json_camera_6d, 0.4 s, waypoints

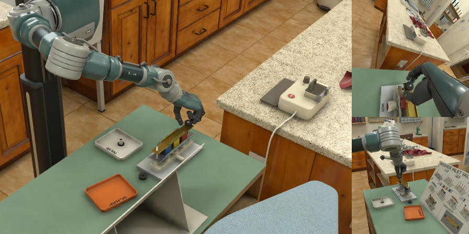R 39 11 1810, -2 79 62, 94 -19 28, 28, tips 15 25 124, 24 68 125, 7 69 125, -10 41 66, -22 40 58. Base. Camera 2045, 5 -80 -59
{"arm": {"position": [0.039, 0.011, 1.810], "rotation": [-0.338, -0.586, 0.737, 0.941, -0.190, 0.280], "gripper": 0.028, "thumb": [0.015, 0.025, 0.124], "index": [0.024, 0.068, 0.125], "middle": [0.007, 0.069, 0.125], "ring": [-0.010, 0.041, 0.066], "little": [-0.022, 0.040, 0.058]}, "base": [0.000, 0.000, 0.000]}

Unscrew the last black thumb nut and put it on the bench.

{"arm": {"position": [0.039, 0.011, 1.810], "rotation": [0.124, -0.591, 0.797, 0.992, 0.090, -0.088], "gripper": 0.029, "thumb": [0.015, 0.025, 0.124], "index": [0.024, 0.068, 0.125], "middle": [0.006, 0.068, 0.124], "ring": [-0.010, 0.041, 0.066], "little": [-0.022, 0.040, 0.058]}, "base": [0.000, 0.000, 0.001]}
